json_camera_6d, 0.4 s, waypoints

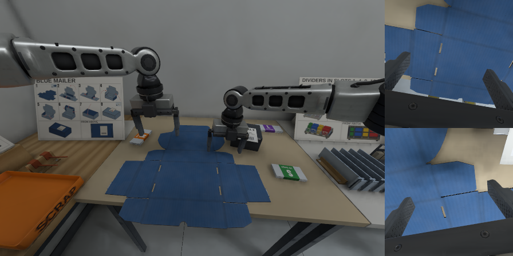R 125 82 502, -4 83 55, 100 6 -1, 110. L -110 12 426, 3 84 55, 100 0 -5, 110. Base. Camera 401, 0 -83 -55
{"right": {"position": [0.125, 0.082, 0.502], "rotation": [0.040, -0.549, 0.835, 0.998, 0.057, -0.011], "gripper": 0.110}, "left": {"position": [-0.110, 0.012, 0.426], "rotation": [0.045, -0.548, 0.835, 0.999, 0.001, -0.053], "gripper": 0.110}, "base": [0.000, 0.000, 0.000]}

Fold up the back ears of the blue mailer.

{"right": {"position": [0.125, 0.082, 0.502], "rotation": [0.040, -0.553, 0.832, 0.998, 0.058, -0.010], "gripper": 0.110}, "left": {"position": [-0.144, 0.058, 0.496], "rotation": [0.045, -0.556, 0.830, 0.998, -0.006, -0.058], "gripper": 0.110}, "base": [0.000, 0.000, 0.000]}
